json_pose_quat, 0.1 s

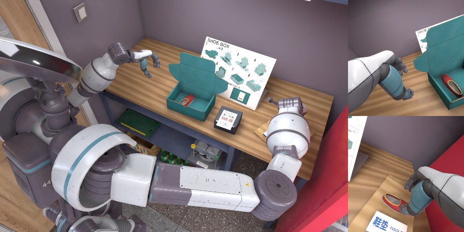R 846 -551 955, 5 -2 -100, 95 -30 6, 56, tips 21 20 153, 29 96 155, 6 97 155. L 689 200 1058, 20 -24 -95, -98 -13 -17, 60, tips 21 -18 153, 30 -98 154, 6 -98 155. Base. Camera -82 -587 1953, 49 42 -77, 60 -80 -6
{"right": {"position": [0.846, -0.551, 0.955], "rotation": [0.022, 0.807, 0.590, 0.017], "gripper": 0.056, "thumb": [0.021, 0.020, 0.153], "index": [0.029, 0.096, 0.155], "middle": [0.006, 0.097, 0.155]}, "left": {"position": [0.689, 0.200, 1.058], "rotation": [0.022, 0.736, -0.659, 0.154], "gripper": 0.060, "thumb": [0.021, -0.018, 0.153], "index": [0.030, -0.098, 0.154], "middle": [0.006, -0.098, 0.155]}, "base": [0.000, 0.000, 0.000]}

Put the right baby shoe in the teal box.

{"right": {"position": [0.844, -0.551, 0.938], "rotation": [0.022, 0.809, 0.587, 0.017]}, "left": {"rotation": [0.023, 0.737, -0.658, 0.155], "middle": [0.006, -0.097, 0.155]}}
